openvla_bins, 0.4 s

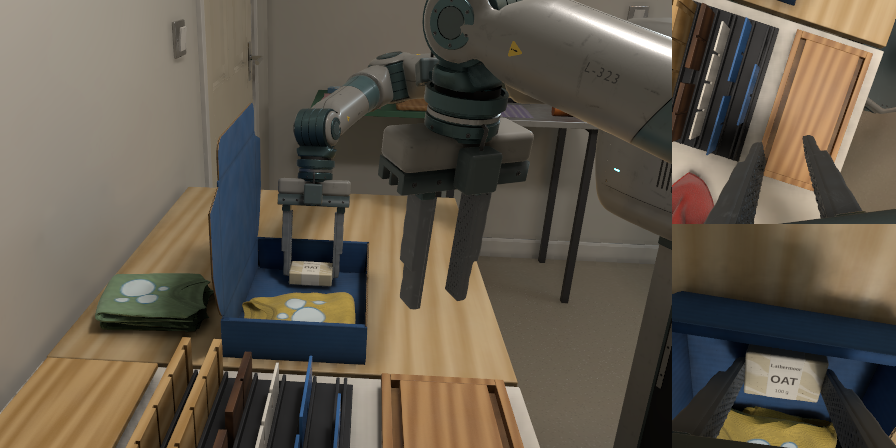R -45 84 1195, -4 100 8, 100 5 -3, 78. L 97 64 640, -7 89 46, 92 -12 37, 41. Base. Camera 557, 3 -93 -37

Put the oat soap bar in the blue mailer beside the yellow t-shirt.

128 132 130 128 128 128 149 128 128 128 128 128 128 81 128 128 128
